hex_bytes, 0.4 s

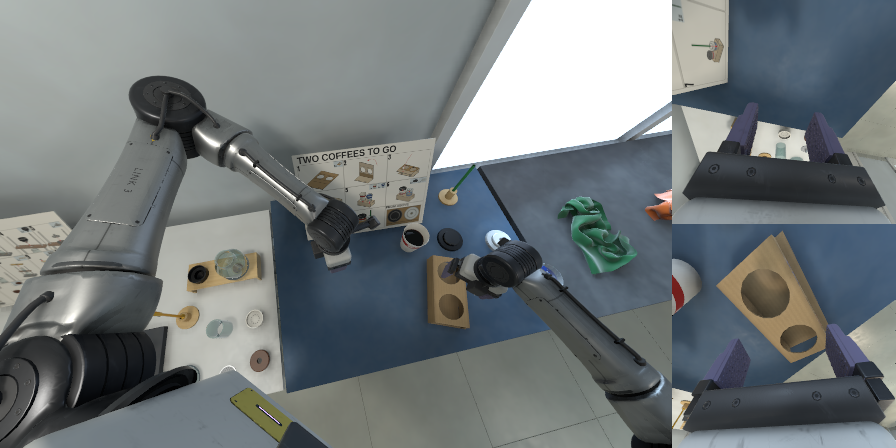R 348 609 125, 0 100 0, 85 0 -53, 94. L -5 544 177, 0 100 0, 29 0 -96, 60. Base. Camera 1522, 0 90 44, 100 0 0

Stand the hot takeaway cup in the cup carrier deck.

8008008008008008000008008008008008008005D59E99B3A7B
